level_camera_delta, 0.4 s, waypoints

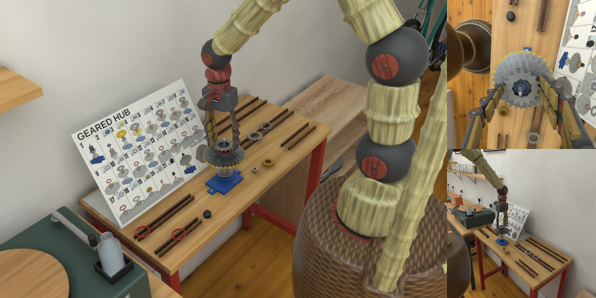R -4 754 1041, 6 100 -3, -86 7 51, 66. Base. Camera 919, 0 60 80, 100 1 0

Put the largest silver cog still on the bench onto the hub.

R502503498500500500489 B500500500
